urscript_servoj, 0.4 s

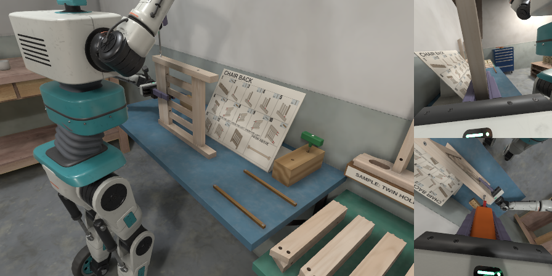R joints 138 12 -97 84 -55 90 -128, 415 11 460, 23 8 -97, -34 94 0, 42. L joints 55 36 -86 82 -12 57 -115, 396 -41 162, -24 -97 0, -97 24 0, 20. Torso joints 399. Base. Camera -364 -839 563, 69 54 -49, 62 -79 1
servoj([2.4110, 0.2130, -1.6869, 1.4679, -0.9526, 1.5751, -2.2336]) # right
rq_move(172) # right
servoj([0.9624, 0.6357, -1.5089, 1.4298, -0.2122, 0.9997, -2.0000]) # left
rq_move(215) # left
set_torso([0.399])
set_base([0.000, 0.000, 0.0000])

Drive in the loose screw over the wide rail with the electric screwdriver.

servoj([2.4035, 0.2184, -1.6932, 1.4907, -0.9592, 1.5580, -2.2232]) # right
rq_move(192) # right
servoj([0.9625, 0.6385, -1.5089, 1.4343, -0.2107, 0.9935, -1.9968]) # left
rq_move(255) # left
set_base([0.000, 0.000, -0.0004])
